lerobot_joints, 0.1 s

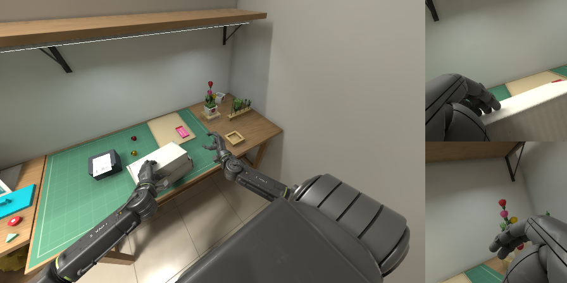R joints -11 35 -14 113 -57 -33 146, 525 -278 167, 86 38 -33, 50 -77 41, 48, tips 13 9 104, 20 70 106, 6 70 105, -9 34 55, -18 33 50. L joints 41 27 -78 106 -19 -60 107, 525 -28 125, 43 -45 -78, -90 -13 -42, 57, tips 14 -6 105, 18 -73 106, 4 -77 105, -10 -82 103, -23 -77 91. Torso joints 792. Base. Head -33 47. Camera 118 -45 662, 57 -37 -73, -55 -84 0
{"right_j1.pos": -10.6, "right_j2.pos": 35.5, "right_j3.pos": -14.3, "right_j4.pos": 112.6, "right_j5.pos": -56.6, "right_j6.pos": -33.2, "right_j7.pos": 145.6, "right_grip.pos": 60, "right_thumb_x.pos": 12.7, "right_thumb_y.pos": 8.8, "right_thumb_z.pos": 104.5, "right_index_x.pos": 20.1, "right_index_y.pos": 69.7, "right_index_z.pos": 105.6, "right_middle_x.pos": 5.7, "right_middle_y.pos": 69.7, "right_middle_z.pos": 105.1, "right_ring_x.pos": -8.6, "right_ring_y.pos": 34.1, "right_ring_z.pos": 55.4, "right_little_x.pos": -17.7, "right_little_y.pos": 32.9, "right_little_z.pos": 50.2, "left_j1.pos": 41.5, "left_j2.pos": 27.0, "left_j3.pos": -78.5, "left_j4.pos": 105.9, "left_j5.pos": -18.9, "left_j6.pos": -59.6, "left_j7.pos": 106.7, "left_grip.pos": 70, "left_thumb_x.pos": 14.2, "left_thumb_y.pos": -5.7, "left_thumb_z.pos": 104.7, "left_index_x.pos": 17.6, "left_index_y.pos": -72.6, "left_index_z.pos": 105.6, "left_middle_x.pos": 3.9, "left_middle_y.pos": -77.3, "left_middle_z.pos": 105.1, "left_ring_x.pos": -10.1, "left_ring_y.pos": -82.0, "left_ring_z.pos": 102.6, "left_little_x.pos": -23.0, "left_little_y.pos": -77.2, "left_little_z.pos": 90.9, "t1.pos": 791.8, "forward.pos": 0.0, "left.pos": 0.0, "turn_left.pos": 0.0, "pan.pos": -33.3, "tilt.pos": 47.0}

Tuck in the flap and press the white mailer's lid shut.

{"right_j1.pos": -10.6, "right_j2.pos": 35.5, "right_j3.pos": -14.3, "right_j4.pos": 112.7, "right_j5.pos": -56.5, "right_j6.pos": -33.3, "right_j7.pos": 145.5, "right_grip.pos": 60, "right_thumb_x.pos": 13.1, "right_thumb_y.pos": 9.5, "right_thumb_z.pos": 104.4, "right_index_x.pos": 20.1, "right_index_y.pos": 69.8, "right_index_z.pos": 105.6, "right_middle_x.pos": 5.6, "right_middle_y.pos": 69.7, "right_middle_z.pos": 105.1, "right_ring_x.pos": -8.8, "right_ring_y.pos": 34.0, "right_ring_z.pos": 54.5, "right_little_x.pos": -18.2, "right_little_y.pos": 32.6, "right_little_z.pos": 50.3, "left_j1.pos": 44.0, "left_j2.pos": 27.2, "left_j3.pos": -77.2, "left_j4.pos": 106.4, "left_j5.pos": -2.9, "left_j6.pos": -60.8, "left_j7.pos": 103.2, "left_grip.pos": 84, "left_thumb_x.pos": 13.1, "left_thumb_y.pos": 0.9, "left_thumb_z.pos": 104.6, "left_index_x.pos": 17.6, "left_index_y.pos": -79.6, "left_index_z.pos": 105.6, "left_middle_x.pos": 2.9, "left_middle_y.pos": -82.5, "left_middle_z.pos": 105.1, "left_ring_x.pos": -10.1, "left_ring_y.pos": -88.2, "left_ring_z.pos": 102.1, "left_little_x.pos": -24.0, "left_little_y.pos": -81.2, "left_little_z.pos": 89.3, "t1.pos": 791.5, "forward.pos": 0.2, "left.pos": 0.0, "turn_left.pos": 0.0, "pan.pos": -33.1, "tilt.pos": 47.0}
